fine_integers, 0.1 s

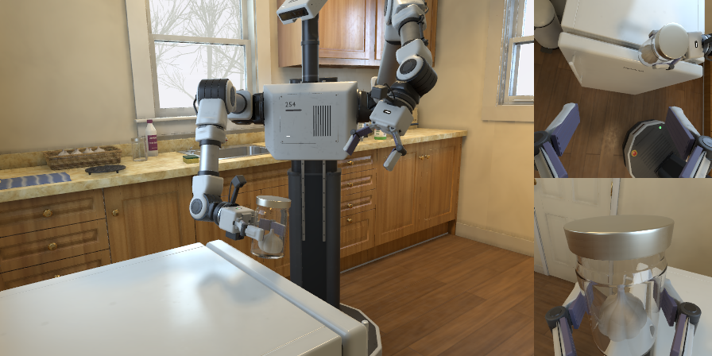R 695 -35 938, 48 87 -11, 87 -46 17, 77. L 646 167 1092, 31 -50 -81, -63 -75 22, 96. Camera 1520 119 1234, -96 -19 -20, -19 98 -3
69520,-3499,93798,-16128,-11569,-16073,7654,64645,16700,109235,25329,-8224,6564,9598

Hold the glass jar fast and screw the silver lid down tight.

71347,1016,93879,-16072,-11926,-16292,6683,66913,13159,108038,26909,-7593,5448,9600
